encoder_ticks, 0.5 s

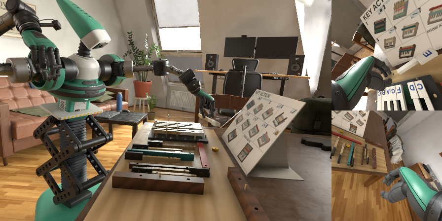R joints 141 97 -89 123 -90 91 -153, 421 -383 303, 1 0 -100, 100 -1 1, 21, tips 15 29 125, 24 65 126, 7 65 126, -10 40 66, -21 39 60. L joints 113 36 -105 76 60 -81 89, 690 260 120, 2 4 -100, -71 -70 -5, 8, tips 15 -35 124, 24 -58 125, 7 -59 126, -10 -41 58, -21 -41 53. Torso joints 160. Base. Camera 1084 -758 352, -52 83 -20, 84 54 5
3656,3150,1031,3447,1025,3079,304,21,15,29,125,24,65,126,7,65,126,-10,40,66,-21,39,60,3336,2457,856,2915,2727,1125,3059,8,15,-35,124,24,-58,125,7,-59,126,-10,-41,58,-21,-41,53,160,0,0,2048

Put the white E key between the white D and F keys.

3656,3150,1031,3447,1025,3079,305,21,15,29,125,24,65,126,7,65,126,-10,40,65,-22,39,59,3337,2321,855,2876,2872,808,3514,0,16,-44,122,23,-55,124,6,-54,124,-10,-43,55,-21,-41,52,161,0,0,2048
